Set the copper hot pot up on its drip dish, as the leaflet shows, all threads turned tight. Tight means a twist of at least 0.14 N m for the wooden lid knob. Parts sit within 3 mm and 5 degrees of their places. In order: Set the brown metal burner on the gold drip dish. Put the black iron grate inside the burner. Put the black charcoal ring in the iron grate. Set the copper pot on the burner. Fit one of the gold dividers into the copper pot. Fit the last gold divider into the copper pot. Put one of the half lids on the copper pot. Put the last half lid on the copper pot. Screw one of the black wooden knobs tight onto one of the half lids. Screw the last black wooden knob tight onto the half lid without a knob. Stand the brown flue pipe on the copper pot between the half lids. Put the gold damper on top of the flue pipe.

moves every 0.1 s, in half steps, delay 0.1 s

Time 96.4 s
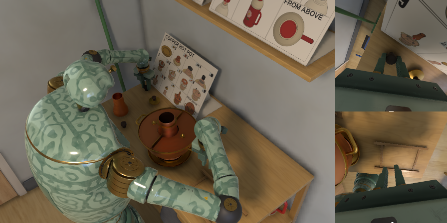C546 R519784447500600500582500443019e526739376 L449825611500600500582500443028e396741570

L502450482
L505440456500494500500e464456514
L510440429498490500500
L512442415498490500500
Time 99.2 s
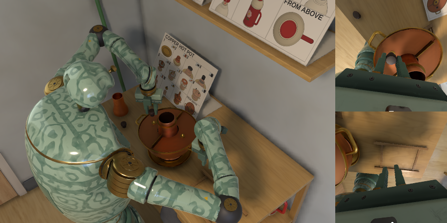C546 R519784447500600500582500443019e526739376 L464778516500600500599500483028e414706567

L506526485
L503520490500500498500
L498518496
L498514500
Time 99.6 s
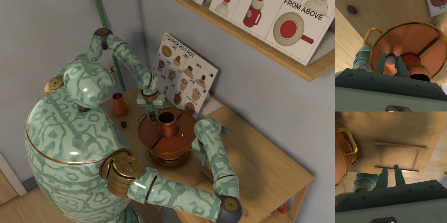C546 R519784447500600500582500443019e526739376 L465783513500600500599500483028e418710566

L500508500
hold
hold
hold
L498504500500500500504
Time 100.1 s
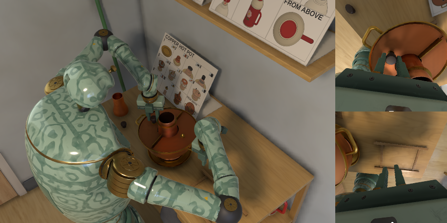C546 R519784447500600500582500443019e526739376 L465785513501600499599499483028e418711566

L498506500
L500504500
L500502500500508500500
L500502500500548498500
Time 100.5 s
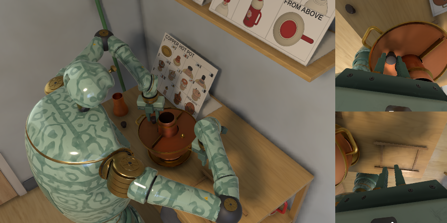C546 R519784447500600500582500443019e526739376 L465786513500600500598500482028e418712566

R500500500 L498502500500590498500
L498502500500610498500
L498502502500612498500e491536505
L498502502500612498500
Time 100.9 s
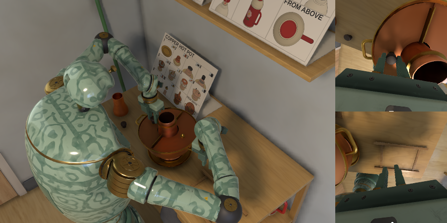C546 R519784447500600500582500443019e526739376 L465786513500600500566499425028e417715566

L498502502500614498500
L500502500502614498500
L500502500502612498500
L498502500502612500500e498536500
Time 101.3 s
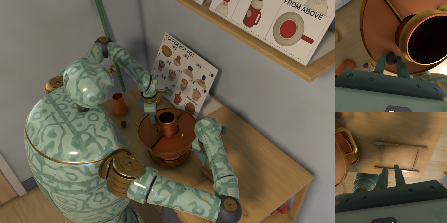C546 R519784447500600500582500443019e526739376 L465786513501600499487499401028e416722567

L498502500502612498500
L500502500502612498500
L500502500502612498500
L500502500502612498500
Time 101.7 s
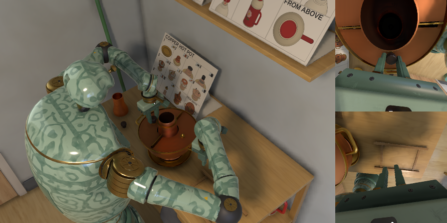C546 R519784447500600500582500443019e526739376 L465786513500600499417499445028e415728567

L500502500502612496500
L500502500502612496500e496534496
L500502500502612498500
L500502500502612498500
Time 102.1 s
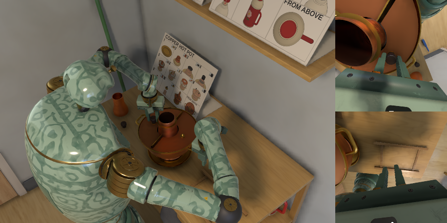C546 R519784447500600500582500443019e526739376 L465786513500600499404500527028e415734566

L500502500500612498500
L498502500500612498500e495538491
L500502500500614498500
L500502500500614498500
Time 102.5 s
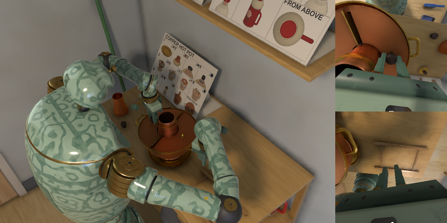C546 R519784447500600500582500443019e526739376 L465786513500600499457501590028e414741565

L498502500500612498500e497536488
L498502498502610498500
L498502498502612498500
L498502500502612498500e498538484
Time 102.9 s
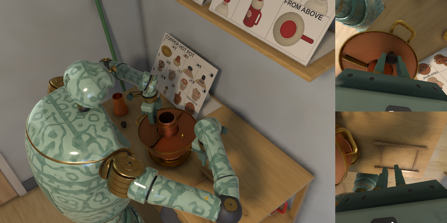C546 R519784447500600500582500443019e526739376 L465786513501600499541500591028e414748563

L498502500502612498500
L498502500502614500500e499520490
L498502500502612500500
L498502500502610498500
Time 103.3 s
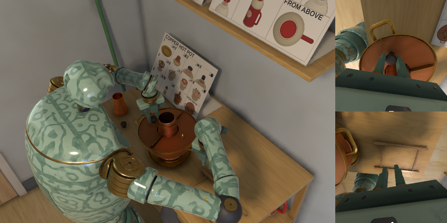C546 R519784447500600500582500443019e526739376 L465786513501600499596500529028e414754560

L498502500500602500500e499544474
L498502500500566500500
L500502498500524498500
hold
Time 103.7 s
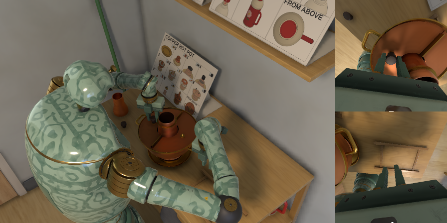C546 R519784447500600500582500443019e526739376 L465786513501600499595499469028e413761556

L498502500500500500500
hold
hold
hold
L498502498500498500510
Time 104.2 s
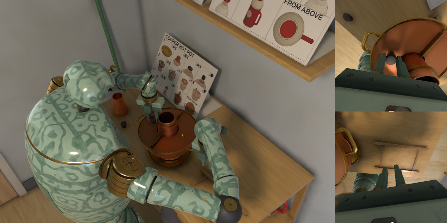C546 R519784447500600500582500443019e526739376 L465786513501600499595499469028e413761556

L498502498500498500507
hold
hold
L500492500500490500500
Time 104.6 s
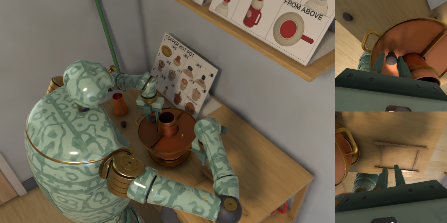C546 R519784447500600500582500443019e526739376 L465786513501600499595499469035e413762556

L500480500500468500500
L500476500500440500500
L498486500498412502500
L498494500498396502500
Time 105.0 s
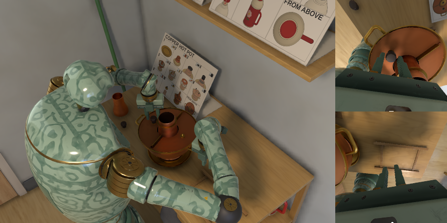C546 R519784447500600500582500443019e526739376 L465783513501600500600499502035e415756558

L500498500498392500500
L500500500498390500500
L498498500498390500500
L498498500498392500500e501468512
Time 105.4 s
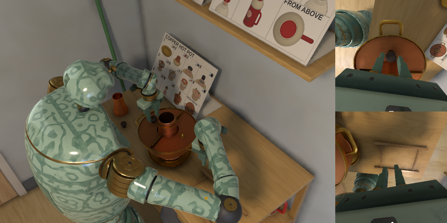C546 R519784447500600500582500443019e526739376 L465783513501600499565500576035e414748563

L500498500498390502500
L500498500498390502500
L500498500498390500500e499470508
L498500500500390500500
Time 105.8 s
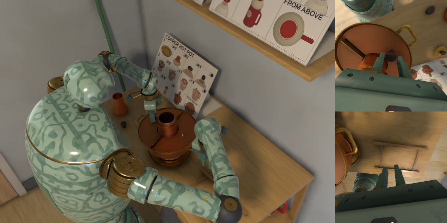C546 R519784447500600500582500443019e526739376 L465783514501600499487501599035e415740565

L498500500500390502500
L500498500498392502500
L500498500498390500500e500474504
L498498500498390500500
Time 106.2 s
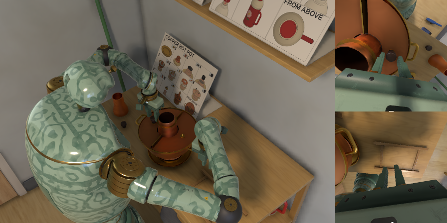C546 R519784447500600500582500443019e526739376 L465783514501600499417501556035e415732567

L498500498498392502500
L500498500498390502500
L500498500500390502500
L498498500500390502500e502476500
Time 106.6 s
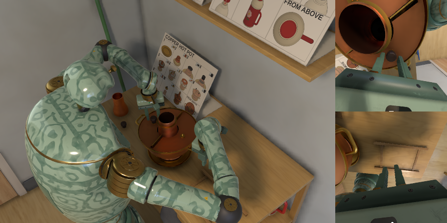C546 R519784447500600500582500443019e526739376 L465783514501600499403501476035e415726567

L500498498498390500500
L500500500498390500500
L498500500498390502500
L500498500498390502500
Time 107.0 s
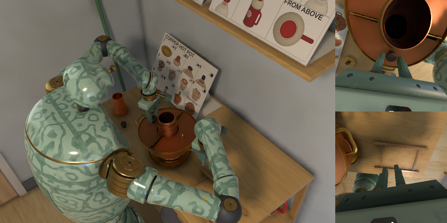C546 R519784447500600500582500443019e526739376 L465783514501600499454500411035e415720567

L500498500498392502500
L498498500498390500500
L498500500500390500500
L498500498498390502500
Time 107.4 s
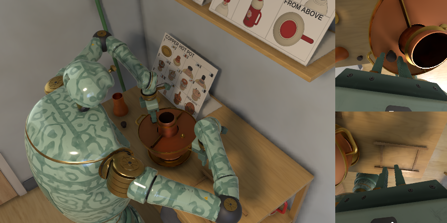C546 R519784447500600500582500443019e526739376 L465783514501600499535499406035e416713567

L500498498498390502500e505478495
L500498500498390502500
L500498500498390502500
L500504500500400500500
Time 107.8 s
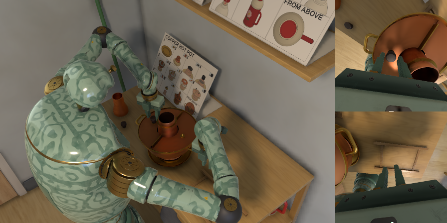C546 R519784447500600500582500443019e526739376 L465783514500600499593499464035e417707565

L498518498500424500500e509478491
L498522498498452500500e516468482
L500512500500478500500
L500500500500494500500
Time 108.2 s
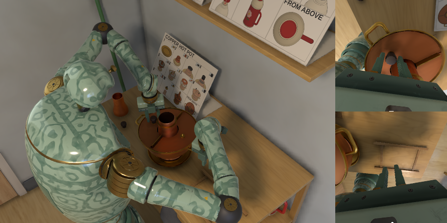C546 R519784447500600500582500443019e526739376 L465786514501600499599500513035e419701563

hold
hold
hold
L498500500500500500494
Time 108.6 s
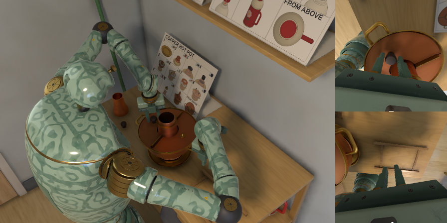C546 R519784447500600500582500443019e526739376 L465786514501600499599500514035e420700562

hold
hold
L500498500500500500494
hold
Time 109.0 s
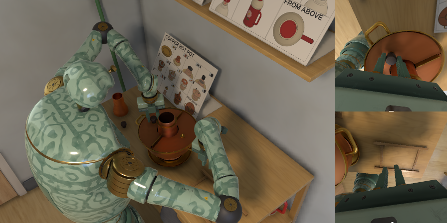C546 R519784447500600500582500443019e526739376 L465786514500600499599500514029e420700562

hold
L500500498500506500500
L498500498500546498494
L498500498502592498500
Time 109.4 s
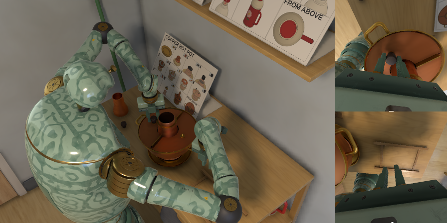C546 R519784447500600500582500443019e526739376 L465786514501600499600500508028e420700562

L498500500502612498500
L498500498500616498500
L496500498500618498500
L496500498502618498500
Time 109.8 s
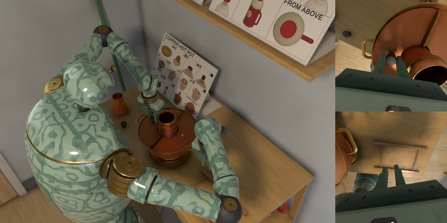C546 R519784447500600500582500443019e526739376 L465786514501600499572499431028e419706564

L498500498502618498500
L498500498502618500500
L498500500502618500500
L498500500502616500500
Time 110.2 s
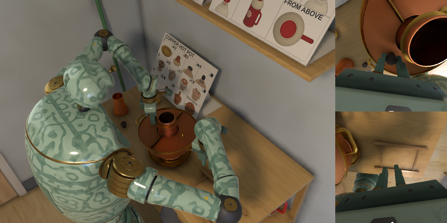C546 R519784447500600500582500443019e526739376 L465786513501600499490499401028e418712566

L498500500502616498500
L498500500502618498500e493534505
L498500500502618498500
L500500500502618498500
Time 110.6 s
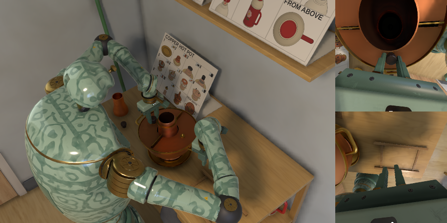C546 R519784447500600500582500443019e526739376 L465786513500600499416500446028e416718567

L500500500502618498500
L500500500502616496500
L500500500502616496500
L500500500502618498500
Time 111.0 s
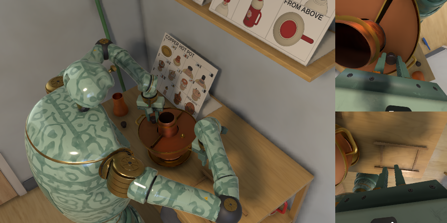C546 R519784447500600500582500443019e526739376 L465786513500600499405501531028e416724567

L500500498500618498500
L500500498500618498500e494538497
L498500498500618498500
L498500498500616498500
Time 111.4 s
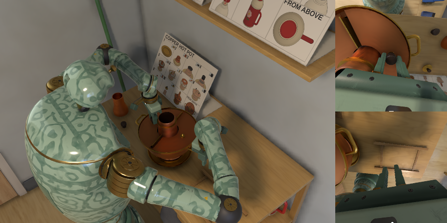C546 R519784447500600500582500443019e526739376 L465786513500600500466501594028e415731567

L498500498500616498500
L498500498500616500500
L498500498502618500500
L498500498502618498500
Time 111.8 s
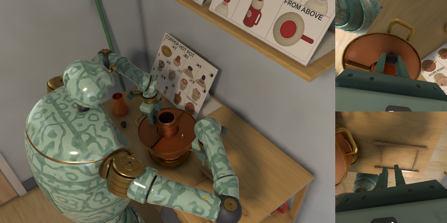C546 R519784447500600500582500443019e526739376 L465787513500600499552500586028e415737566

L498500498500618498500e495540491
L498500498500616500500
L498500498502602500500e500544484
L498500498502588498500e498586462
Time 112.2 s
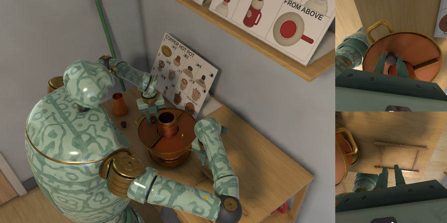C546 R519784447500600500582500443019e526739376 L465787513500600499599500514028e414745564

L498500498500576498500
L500502498500548498500
hold
hold
